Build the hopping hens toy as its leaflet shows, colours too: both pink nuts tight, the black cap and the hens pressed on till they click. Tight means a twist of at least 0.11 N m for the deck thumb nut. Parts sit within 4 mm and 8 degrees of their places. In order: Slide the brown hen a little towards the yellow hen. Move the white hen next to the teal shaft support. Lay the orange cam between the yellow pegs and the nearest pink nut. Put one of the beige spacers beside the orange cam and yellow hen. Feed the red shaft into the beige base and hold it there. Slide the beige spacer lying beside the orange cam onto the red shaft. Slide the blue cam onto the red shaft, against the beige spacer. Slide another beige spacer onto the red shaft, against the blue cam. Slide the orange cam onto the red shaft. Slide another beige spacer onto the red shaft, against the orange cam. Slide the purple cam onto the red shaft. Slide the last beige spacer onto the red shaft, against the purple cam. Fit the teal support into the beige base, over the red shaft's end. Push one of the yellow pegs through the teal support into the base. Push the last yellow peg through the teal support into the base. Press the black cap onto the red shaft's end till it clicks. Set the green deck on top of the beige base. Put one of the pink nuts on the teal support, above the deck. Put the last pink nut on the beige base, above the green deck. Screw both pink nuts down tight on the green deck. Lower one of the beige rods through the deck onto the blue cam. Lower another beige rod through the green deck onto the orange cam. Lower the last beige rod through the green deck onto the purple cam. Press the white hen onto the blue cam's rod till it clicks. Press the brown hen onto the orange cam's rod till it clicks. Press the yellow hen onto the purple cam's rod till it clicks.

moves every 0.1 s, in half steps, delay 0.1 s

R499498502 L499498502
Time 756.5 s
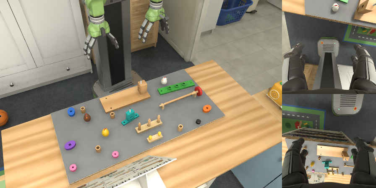C549 R458662463500600500583500556126t518426647i518574647m482574647r482426647e438627532 L521662496500600500417500444126t518574647i518426647m482426647r482574647e520616571

B502497499
B506488495
R499500502 L499500502 B511475489
B517463484
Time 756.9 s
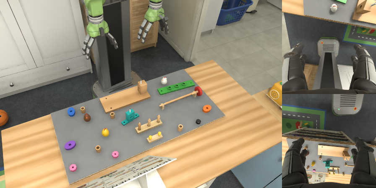C549 R456661461500600500583501556126t518426647i518574647m482574647r482426647e437627530 L520661494500600500417499444126t518574647i518426647m482426647r482574647e519616569

B521453480
B524446477
B525443475
B526443475
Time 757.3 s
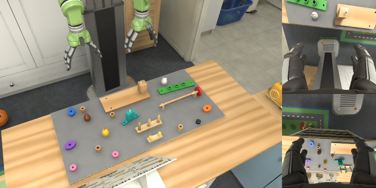C549 R436662442500600500586500550126t518426647i518574647m482574647r482426647e424627515 L502662471500600500414500449126t518574647i518426647m482426647r482574647e508616549

B524446477
B522452479
B517461483
B513472488
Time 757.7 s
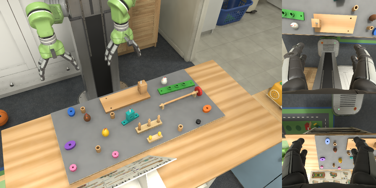C549 R415662424500600500589500545126t518426647i518574647m482574647r482426647e407627497 L482662449500600500411500455126t518574647i518426647m482426647r482574647e493616526

B507485493
hold
hold
L505498507
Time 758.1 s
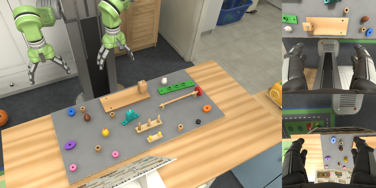C549 R409662420500600500590500543126t518426647i518574647m482574647r482426647e400627492 L477662443500600500410500457126t518574647i518426647m482426647r482574647e487616519

hold
hold
hold
hold
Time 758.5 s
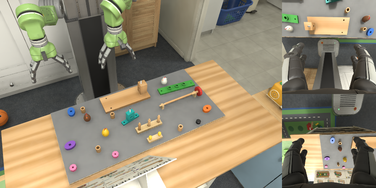C549 R410662421500600500590500543126t518426647i518574647m482574647r482426647e401627492 L477662444500600500410500457126t518574647i518426647m482426647r482574647e487616518

hold
hold
hold
R501502503 L503504504
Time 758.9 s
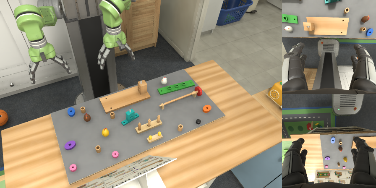C549 R409662420500600500590500543126t518426647i518574647m482574647r482426647e400627491 L477662444500600500410500457126t518574647i518426647m482426647r482574647e487616518

R500516500e501518498 L500516500e501518498
R500534500e500534500 L498534499e500534500
R499548502e499548502 L499548502e500546500
R499552502e499552502 L501552503e499548502
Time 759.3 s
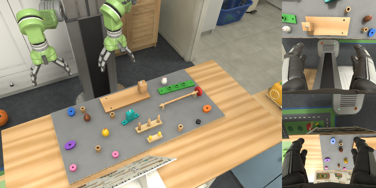C549 R409667420500600500590500543126t518426647i518574647m482574647r482426647e400630491 L477667444500600500410500457126t518574647i518426647m482426647r482574647e487620518

R501550503e500550500 L501550503e500548500
R501540503e500542500 L501540503e500544500
R500524504e499530497 L500524504e499534497
Re500514500 Le501516498
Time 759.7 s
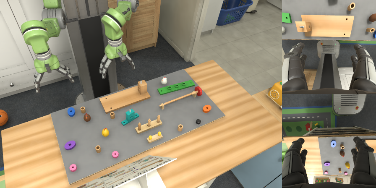C549 R409677420500600500590500543126t518426647i518574647m482574647r482426647e400640492 L477677444500600500410500457126t518574647i518426647m482426647r482574647e487630518

L499500502
hold
hold
hold
R479508501497498510500t500505500i500495500m500495500r500505500 L520504494497502492500t500495500i500505500m500505500r500495500
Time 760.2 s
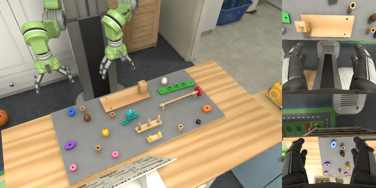C549 R409677420500600500590500543126t518426647i518574647m482574647r482426647e400642491 L477677444500600500410500457126t518574647i518426647m482426647r482574647e487632518

R453518500497494521500t500510500i500490500m500490500r500510500 L546508487494504484500t500489500i500511500m500511500r500489500
R427524500494488535500t500511500i500489500m500489500r500511500e498512519 L575512478490508475500t500488500i500512500m500512500r500488500
R403524498491484547500t500510500i500489500m500489500r500511500e497514525 L595514473488512465500t500490500i500511500m500511500r500489500
R377518492490478562500t500507500i500489500m500489500r500511500e498508519 L621510465487518454500t500493500i500511500m500511500r500489500e505512503
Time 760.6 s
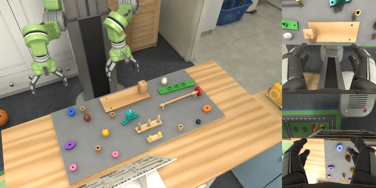C549 R400680420487599498587513547113t518436647i518564647m482564647r482436647e400644493 L486679441510599496409508459112t518564647i518436647m482436647r482564647e488633518

R501498503500500500500t500506500i500489500m500489500r500511500 L501498503500500500500t500495500i500511500m500511500r500489500
Rt500505500i500489500m500489500r500511500 Lt500495500i500511500m500511500r500489500
Rt500506500i500489500m500489500r500511500 Lt500494500i500511500m500511500r500489500
Rt500507500i500489500m500489500r500511500 Lt500493500i500511500m500511500r500489500
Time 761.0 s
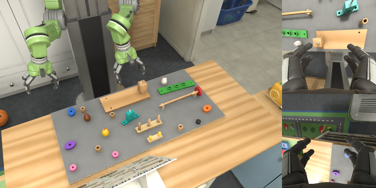C549 R395681419478597496584522550091t518444647i518551647m482551647r482449647e400644495 L492679439517598494409513461091t518556647i518449647m482449647r482551647e488633518

Rt500508500i500489500m500489500r500511500 Lt500492500i500511500m500511500r500489500
Rt500509500i500489500m500489500r500511500 Lt500491500i500511500m500511500r500489500
Rt500509500i500488500m500488500r500512500 Lt500491500i500505500m500505500r500495500
Rt500509500i500495500m500495500r500505500 Lt500491500i500505500m500505500r500495500
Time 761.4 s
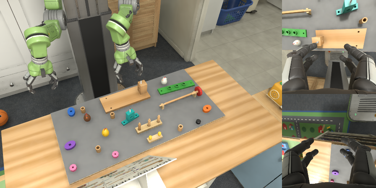C549 R395681419478597496584521550069t518454647i518538647m482538647r482462647e400644495 L492679439516598494409513461068t518546647i518462647m482462647r482538647e488633518

Rt500510500i500495500m500495500r500505500 Lt500490500
Ri500498499m500498499r500502499 Lt500494499i500513498m500513498r500487498
Rt500507499i500485497m500485497r500515497 Lt500499500i500501500m500501500r500499500
Rt500502500i500498500m500498500r500502500 Lt500498500
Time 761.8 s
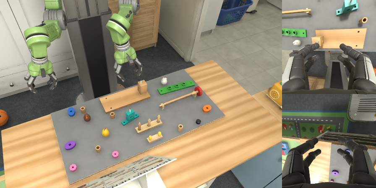C549 R395681419478597496584521549050t518465647i518531647m482531647r482469647e400644495 L492679439516598494409513461051t518535647i518468647m482468647r482532647e488633518

R493498497498498504500t500504499i500496499m500496499r500504499 L507500499499502497500
R476496486497494512500t500502500i500506501m500506501r500494501 L526504492496504489500t500498500
R455490469496488522500t500502500 L553506483493510479500
R436484449494482535500 L580506472490516466500
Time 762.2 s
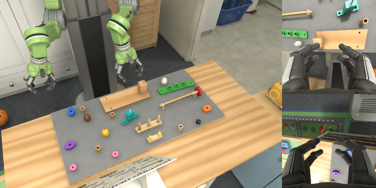C549 R393681418475597494583524551040t518470646i518526646m482526646r482474646e400644494 L494680438519598493409515463050t518533647i518467647m482467647r482533647e488633518

R418472432491476547500 L603500461487522454500
R405456412489470559500 L627490448487530440500
R404438400489462568500 L637476437487538430500
R412420393491456573500 L633460431489546421500
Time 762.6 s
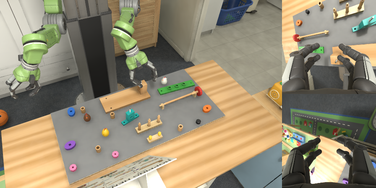C549 R376676404448584484562549561043t518470647i518530647m482530647r482470647e401646487 L515680429546587481412540474050t518533647i518467647m482467647r482533647e489637518

R431406394491450578500 L618444426491552418500
R455394396492446581500 L595432423494556415500
R485388397493442583500 L568426419499560415500
R516388397496438582500 L535424419502562417500
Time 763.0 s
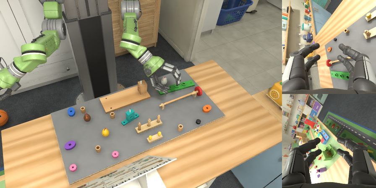C549 R360657381422548459506571571044t518470647i518530647m482530647r482470647e401648481 L541669412574551455442582498050t518533647i518467647m482467647r482533647e490641518

R549394399497436581500 L508428419505564420500
R580406403499434580500 L482436422507564421500
R605422411502434579500 L460446427509566420500
R626440423504434575500 L440458436513566422500
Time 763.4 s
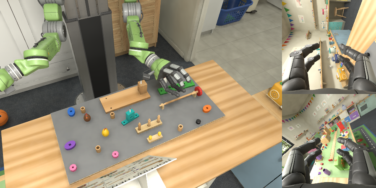C549 R368634359433505426440554558044t518470647i518530647m482530647r482470647e402650479 L544653394565513425498599515050t518533647i518467647m482467647r482533647e492644518

R641460437505432573500 L428470446517568424500
R651478453506432570500 L419484457519568425500
R650494470506436565500 L416498471519566429500
R640508485505442558500 L424512488520560436500
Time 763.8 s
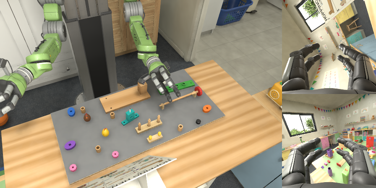C549 R396625343475485404403510523044t518470647i518530647m482530647r482470647e402648479 L528646381526497403556582513050t518533647i518467647m482467647r482533647e494642517

R631518496505446554500 L434520499521554442500
R630530507508446553500 L442530510524554441500
R633542519509444555500 L448540521526556437500
R635558534510440558500 L461552539529558434500
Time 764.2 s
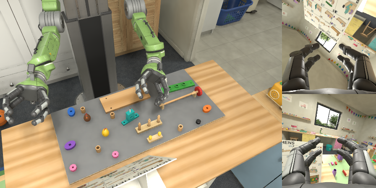C549 R425629341518489402405471486044t518470647i518530647m482530647r482470647e402634478 L513651380488509401587548493050t518533647i518467647m482467647r482533647e496636515

R632574548513438562500 L478560554536560431500
R622590561514436567500e504508487 L501564572541560429500e522458482
R604600574515434570500e505522485 L526562588545560430500e522460482
R584606585516432572500 L552556605548558432500e523476484
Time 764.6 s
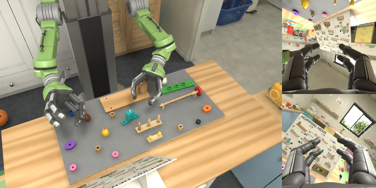C549 R453644349556512418440438449044t518470647i518530647m482530647r482470647e403627476 L507664390462543418592508462050t518533647i518467647m482467647r482533647e500631512

R561608594517432575500 L577548617550554433500e523490484
R537604598516434577500 L594530623551548436500e520484485
R510600600516434578500 L602516625552542443500e520486485
R481590595516434578500e510484483 L603498618551534449500e519486485
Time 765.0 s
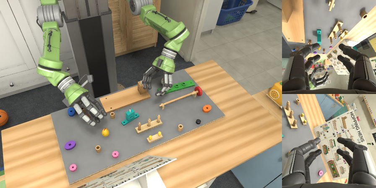C549 R467667368569554452505430428044t518470647i518530647m482530647r482470647e405626473 L522675414468582453570487429050t518533647i518467647m482467647r482533647e504628510

R456574587516436578500e510498483 L597488609546528455500e518488486
R436556573516442578500 L583478591539522465500e514490489
R426536558514448573500 L568476575533516474500e513490491
R426516542512456563500 L550480557526512479500
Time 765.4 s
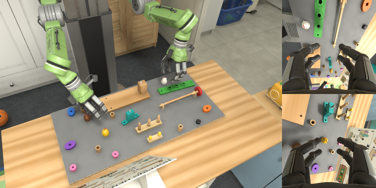C549 R457685388537592488572463442044t518470647i518530647m482530647r482470647e409622468 L544674439491599488549494413050t518533647i518467647m482467647r482533647e507625509

R432502530510464554500 L534484541518508486500
R446496521506474543500 L519490525511504492500
R461494512506484529500 L508494511506502496500
R479494507503490517500
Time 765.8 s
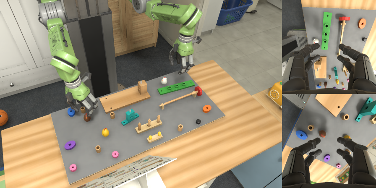C549 R445687394508600498591492458044t518470647i518530647m482530647r482470647e411620467 L550671446499600499544499410050t518533647i518467647m482467647r482533647e508624509

R489496504
R495498502500498504500
hold
hold
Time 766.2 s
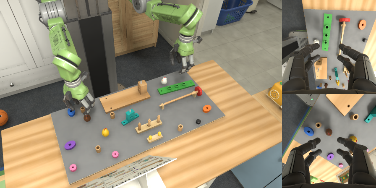C549 R442686394500600500593500463044t518470647i518530647m482530647r482470647e411619466 L551671446500600500544500410050t518533647i518467647m482467647r482533647e508624508

hold
hold
hold
R498498504 L498498504
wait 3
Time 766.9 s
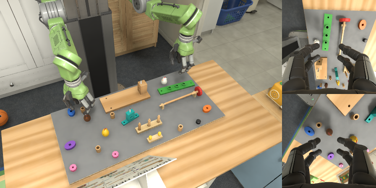C549 R441686395500600500593500463044t518470647i518530647m482530647r482470647e411619466 L551671446500600500544500410050t518533647i518467647m482467647r482533647e508624509

R499528502 L499498502
R499554502
R499560502
R500546500
